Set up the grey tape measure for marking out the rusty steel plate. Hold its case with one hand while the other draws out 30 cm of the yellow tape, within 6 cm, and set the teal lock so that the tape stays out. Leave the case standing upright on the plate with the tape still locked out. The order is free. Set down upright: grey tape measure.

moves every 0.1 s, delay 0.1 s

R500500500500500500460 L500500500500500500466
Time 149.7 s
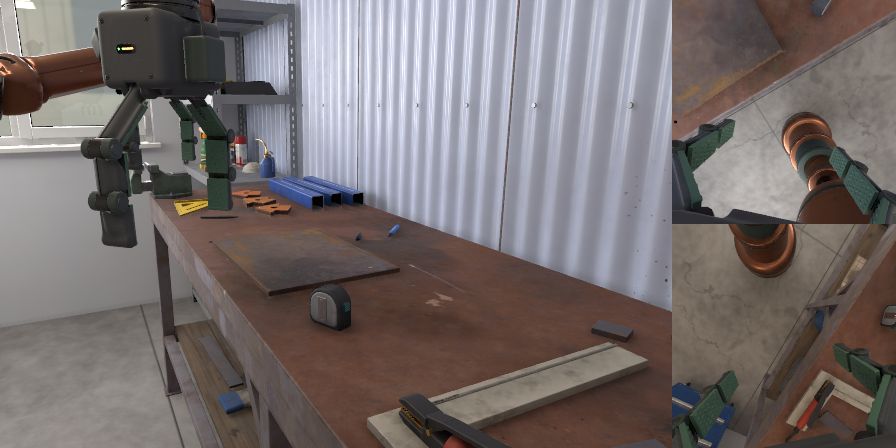C513 R464528364500600500532500595138e386474321 L425526473500600500468500405138e390474552

R500501502498497498460 L504501498500498500500
R501502506494492495460 L511503495500495500500
R503505511489486490460 L521505491500490500500
R505507515484480486460 L529506487500487500500
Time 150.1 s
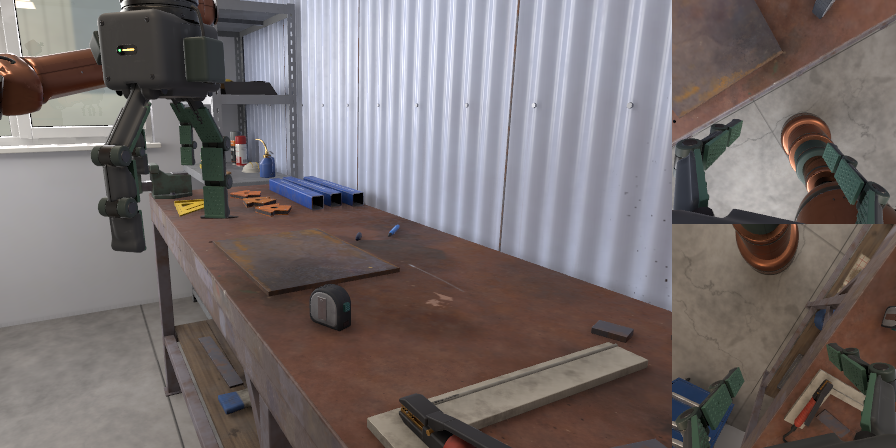C513 R465528366504600496526503597117e386474321 L427527472500600500472500404114e393476551

R506508519481476483460 L536508485500483500500
R507509522479473482460 L541509482500481500500
R507508523478472481460 L545511480500479499500
R507509524477471481460 L548511479500478499500
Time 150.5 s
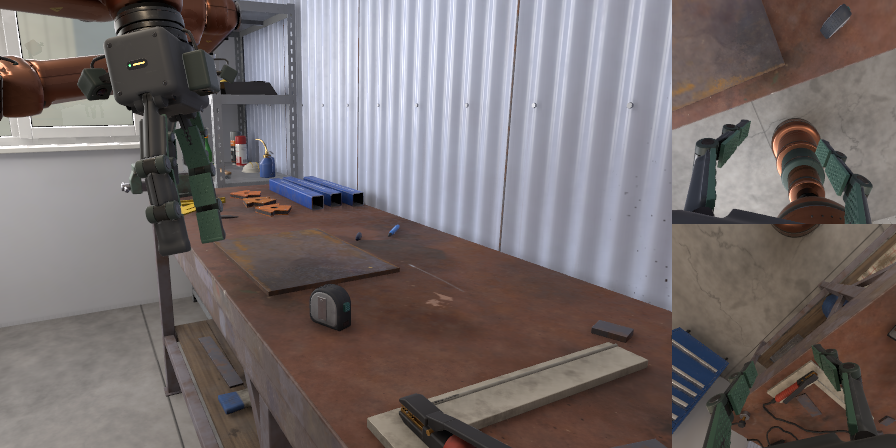C513 R467531372525594478502522598080e387473322 L439530467499600500491500400104e403482544

R507509524477471480460 L550512479500477499500
R507510524477471480463e502498506 L550511478500477499500
R507509524478471480500 L550512478501477499500
R507509524478471480500 L550511478501477499500
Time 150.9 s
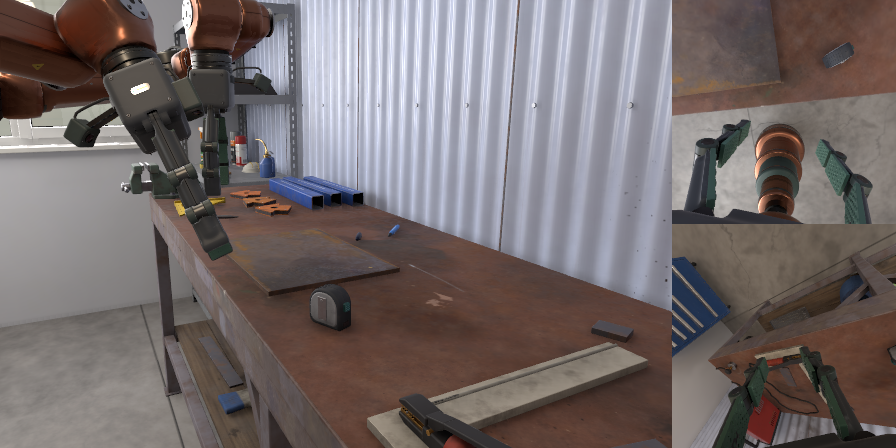C513 R469534379552579468481547586044e387473324 L454533461499600500515500401104e413487534

R507509524477471480500 L551512478500476499500
R506509525477471480500 L551511478500476498500
R506509526477471481500 L551512479500476498500
R506509526477470481500 L551512479500477498500
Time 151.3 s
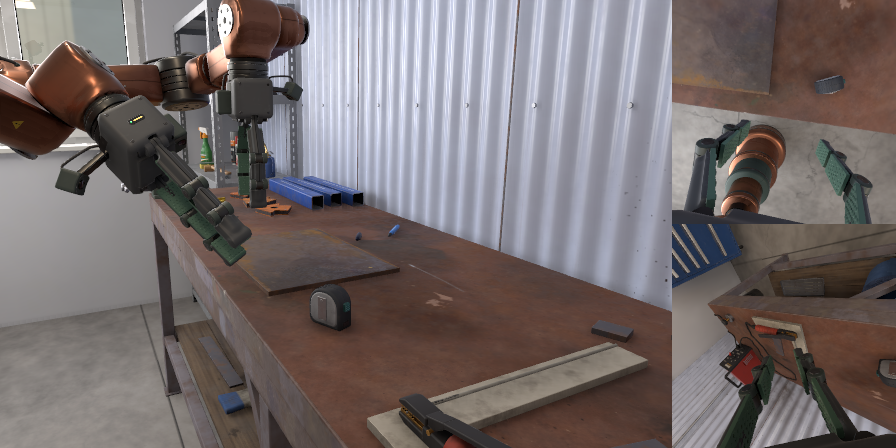C513 R472537386576558471470571563034e388475326 L470537454499600500540501408104e421491523

R506509526477470481500e503508503 L551512479500477498500
R506509525477470480500e503509502 L551512478500477499500
R506509526478471480500 L550514478500477499500
R506509526478471480500 L548518479500478499500
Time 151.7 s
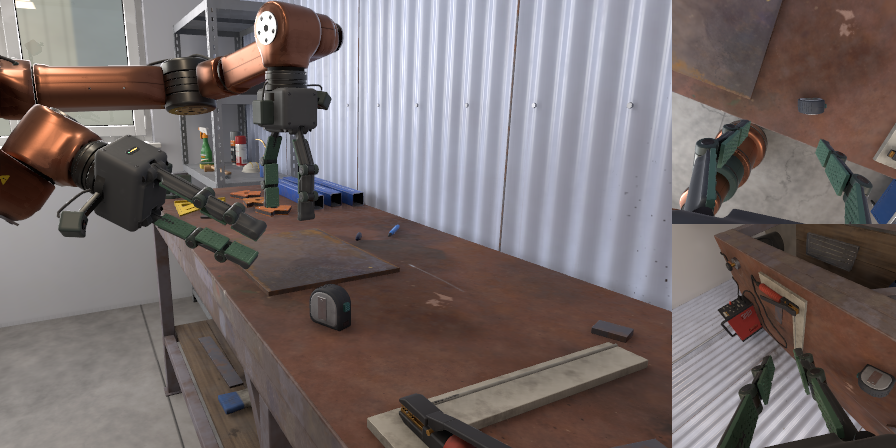C513 R474540394593535486471590533034e389477327 L486541447498600500561501421104e428492509

R506509526477471480500 L543525482500480498500
R505509526477470480500e502507503 L535532486500484498500
R505509525477471481500 L524537491500489498500
R504508524479472482500 L513538495500494498500
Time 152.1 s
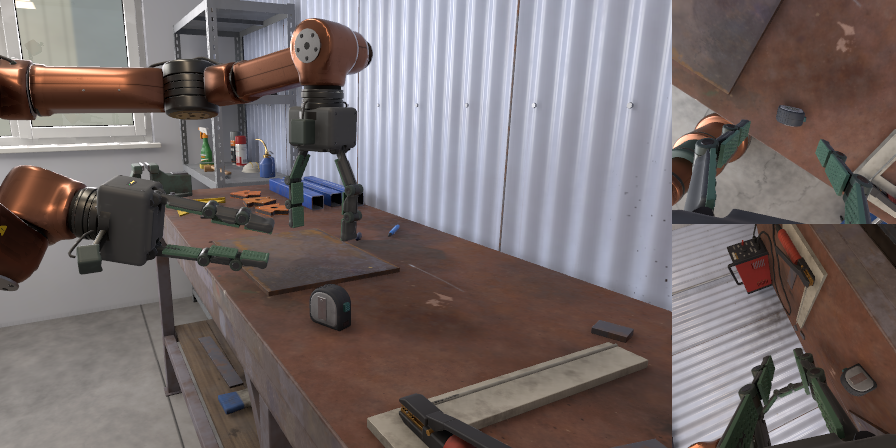C513 R476542402599514510486599503034e390480328 L497550442498600500575501434104e432495497

R504507521481476484500 L506536498
R503506518484479487500e499513493 L502531499
R502504512489485490500e498513491 L500522500
Re498512491 L500513500
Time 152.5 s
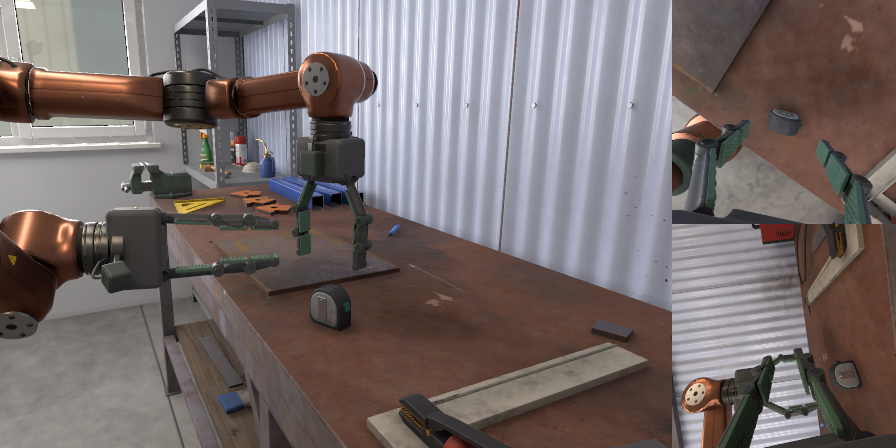C513 R477545409595503532503599483034e390484328 L499560442500600500576500435104e432500496

hold
hold
hold
R500500500
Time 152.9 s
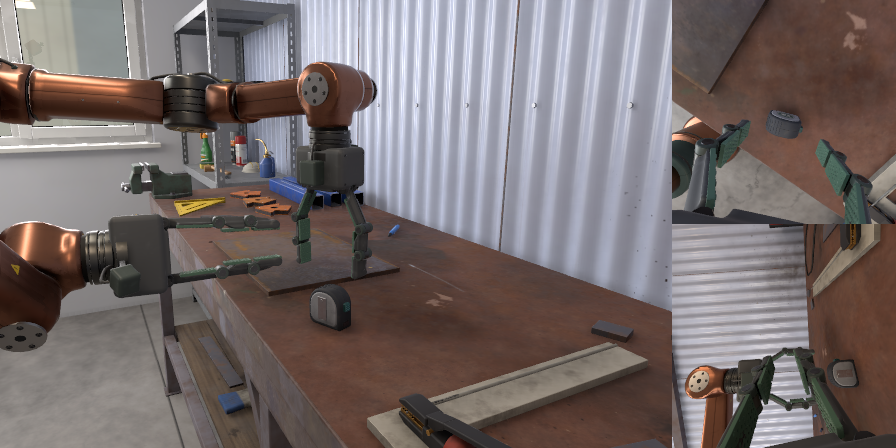C513 R477545409594501535506598481034e390485326 L499562442500600500576500435104e432501497

L499499500500500500486
R500500500 L500505500
L500514500
L501525500
L501533500
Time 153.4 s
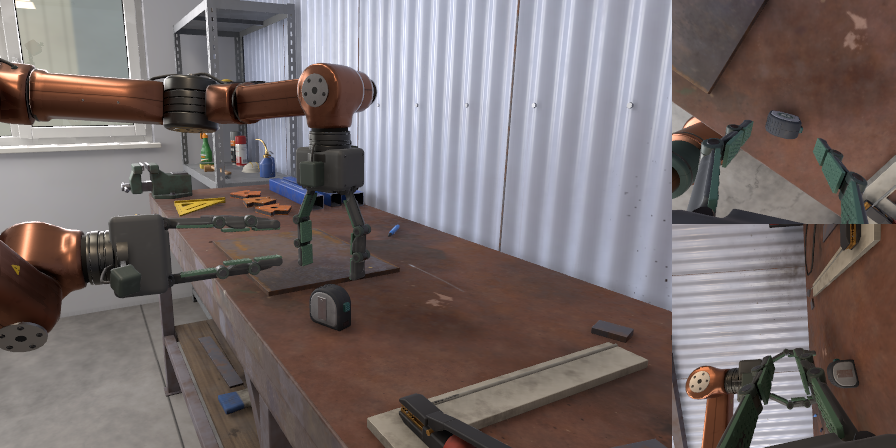C513 R477545409594501535506598481034e390485326 L499564442500600500576500435091e432502497

L501533500
L500529500
L500520500
hold
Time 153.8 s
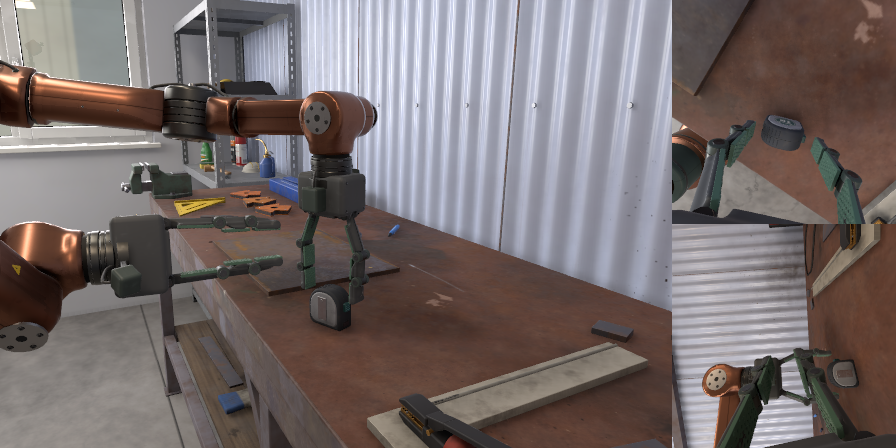C513 R478545409594501535506598481034e390485326 L499573442500600500576500435090e431507496

hold
L499501500
hold
hold
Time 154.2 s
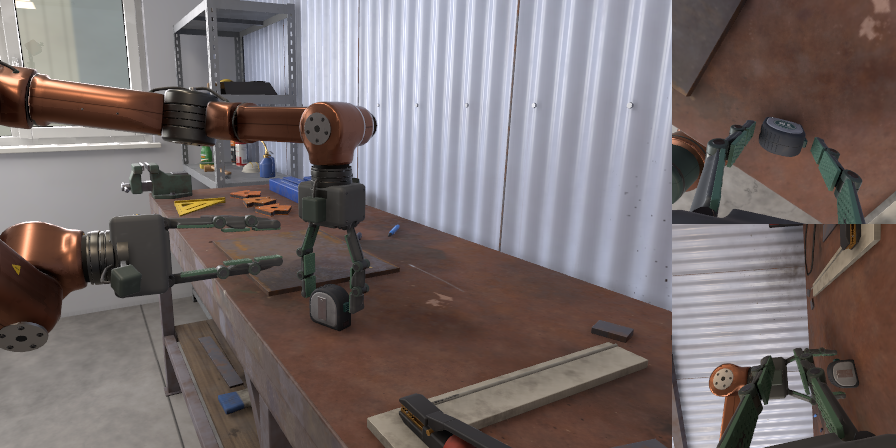C513 R477545409594501535506598481034e390485326 L499575442500600500576500435090e431507496

L499500500500500500474
hold
hold
hold
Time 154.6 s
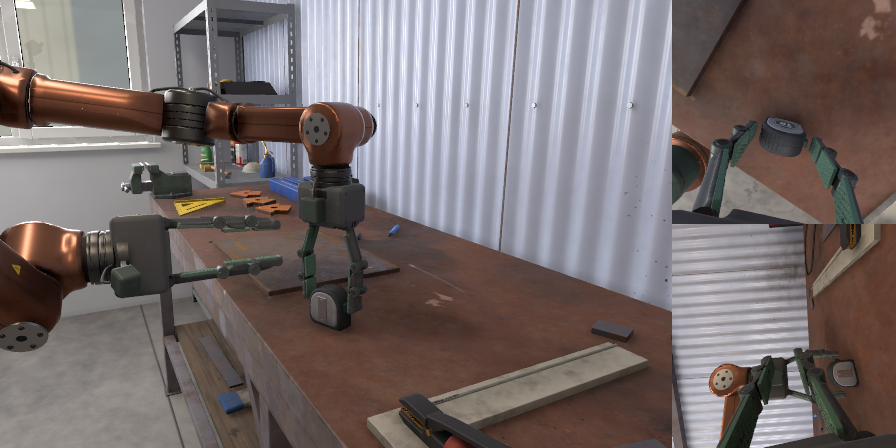C513 R477545409594501535506598481034e390485326 L499575442500600500576500435077e431507496

L500499500
hold
hold
L500499500500500500492
hold
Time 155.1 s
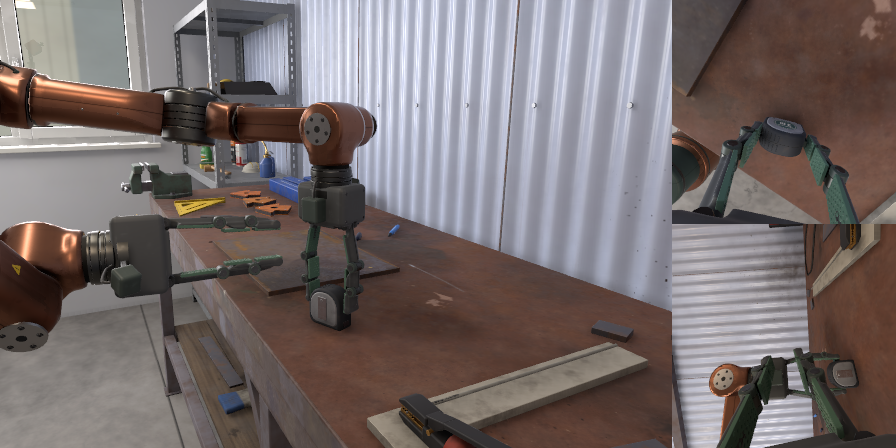C513 R478545409594501535506598481034e390485326 L499575442500600500576500435069e431507496

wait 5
L499499499
hold
L499498499
hold
hold
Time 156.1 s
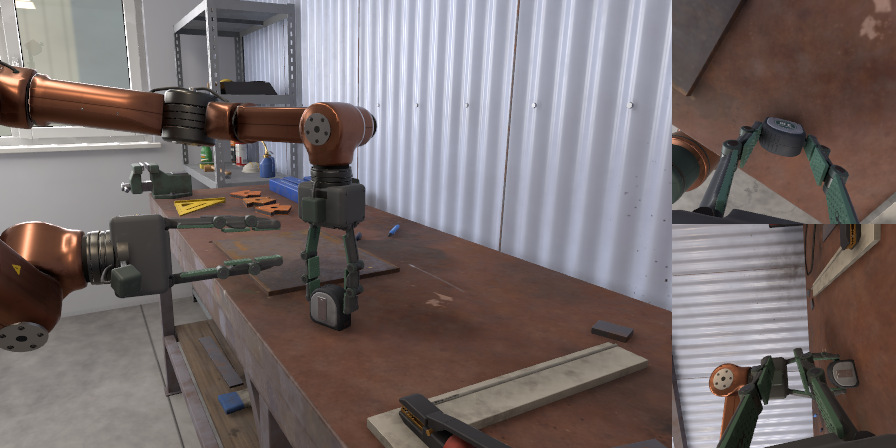C513 R478545409594501535506598481034e390485326 L499575442500600500576500435069e431507496

hold
R500501502 L499497501
R503506510 L498487502500502499500
R508513521 L497476505499504499500
R513522535e511525533 L492469516497512498500
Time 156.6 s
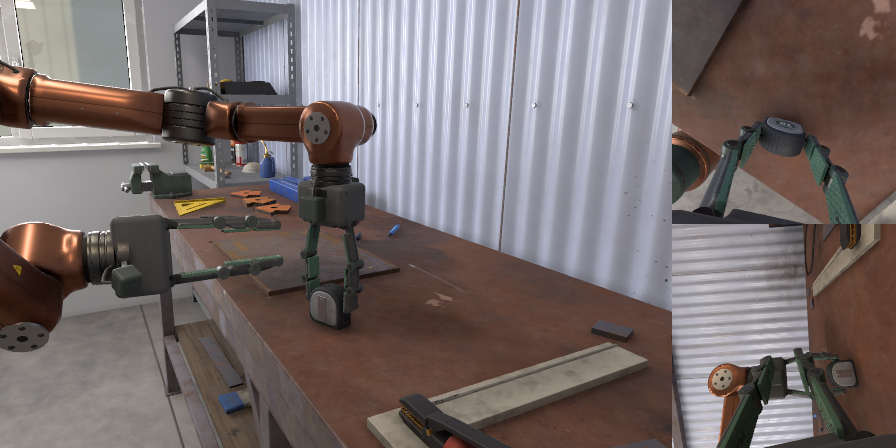C513 R478546410594501535506598481034e391487328 L499574442500600500576500435069e431506497

R517530546499500500500e513534545 L486468529494520497500
R520535555e512539554 L480472540492528495500
R521537559e509544558 L477477546490531494500
R520535557e504543555 L477480545490531495500
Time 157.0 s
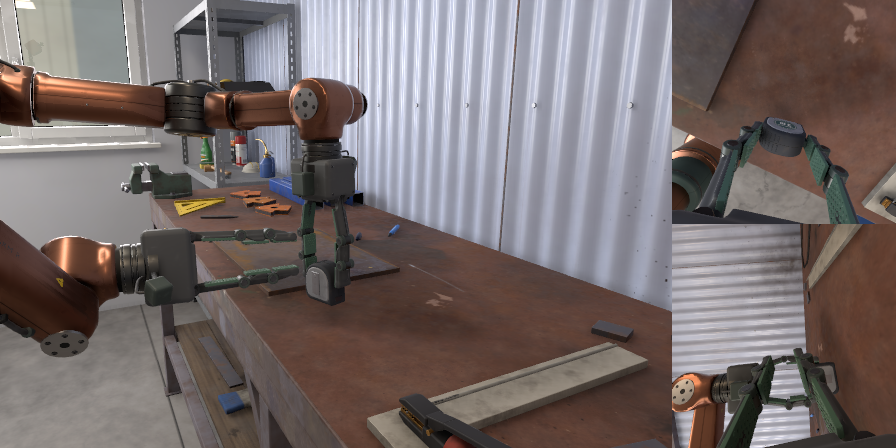C513 R484555424594501535506598481034e395498343 L495565450504600494561493421069e426503514

R518531550e501539552 L479483540491528496500
R515525540 L483486532493523497500
R511520531 L487490524495518497500
R507512519 L492493515
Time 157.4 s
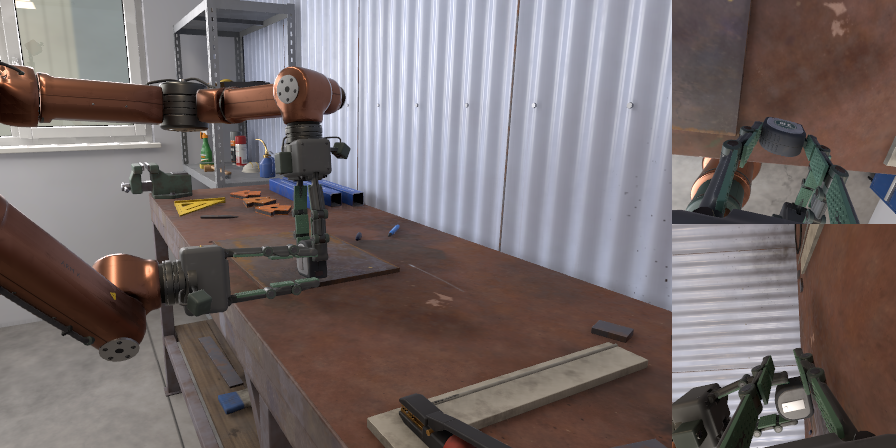C513 R490565439594501535506598481034e395510357 L489560462506598483535482408069e417501529

hold
hold
hold
hold
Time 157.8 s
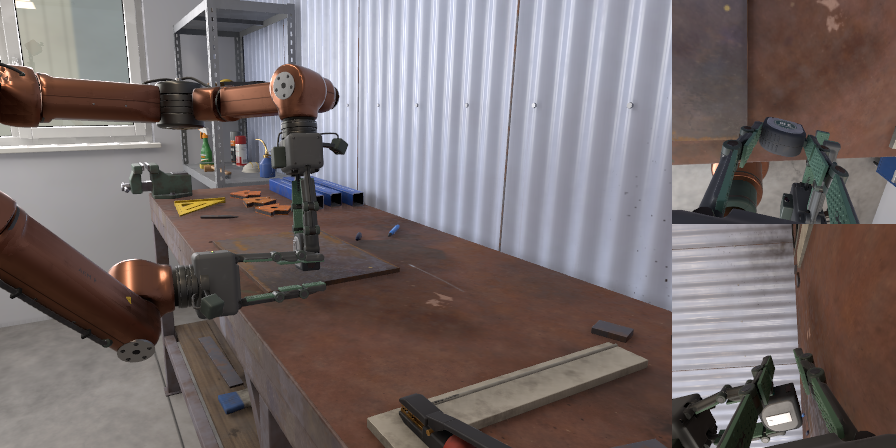C513 R491567443594501535506598481034e394512360 L488559465506598481528480406069e416501531

hold
R498499504500500500480
R497499508
R496498513
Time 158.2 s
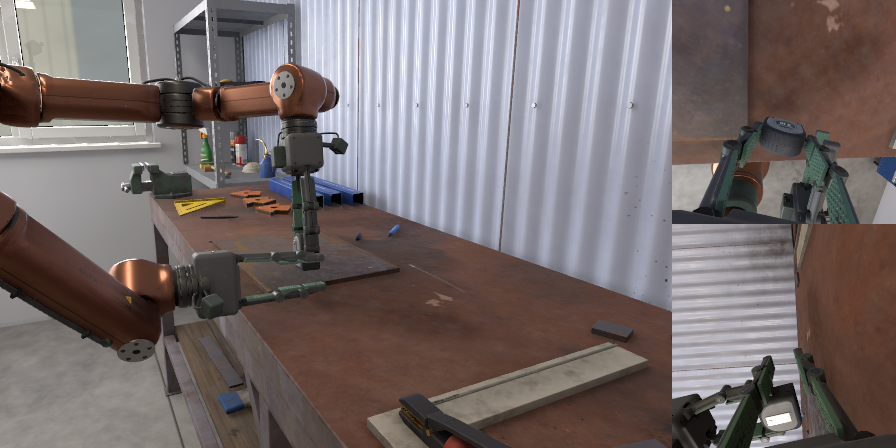C513 R491567443594501535506598481030e394512360 L488559465506598481528480406069e416501531

R495498515 L499499500
R494499516
R494501515
R495502514
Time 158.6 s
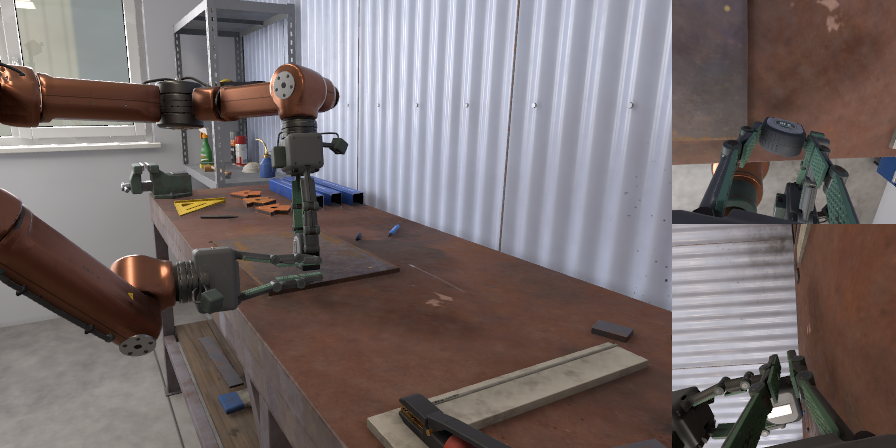C513 R490567448594502535506598481014e394513363 L488559465506598481528480406069e416501531

R496502513e498502511
R497501510
R497501507
hold
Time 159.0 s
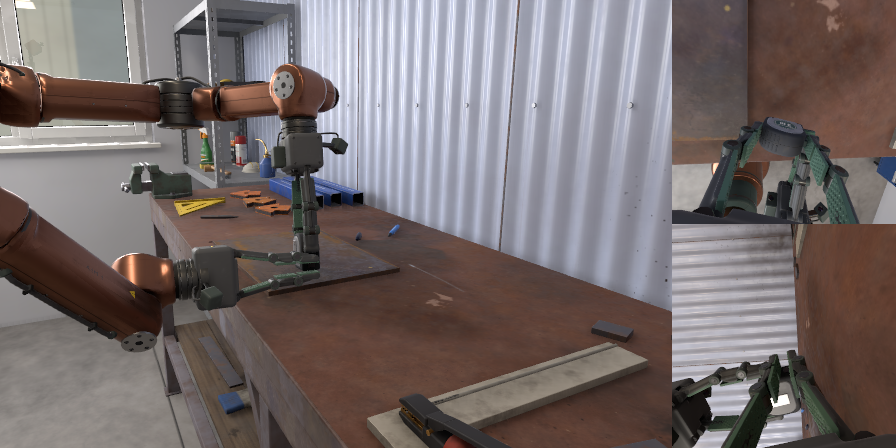C513 R489567452594501535506598481014e394514367 L488559465506598481528480406069e416501531

R498500503
L500499499
hold
hold
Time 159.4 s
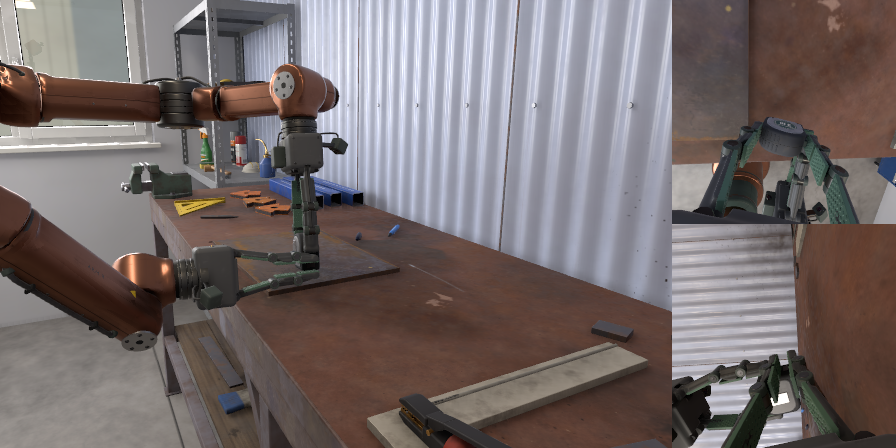C513 R488567452594501534506598481014e393514367 L488559466505598481528481406069e416501531

R498500501500499500493
hold
hold
hold
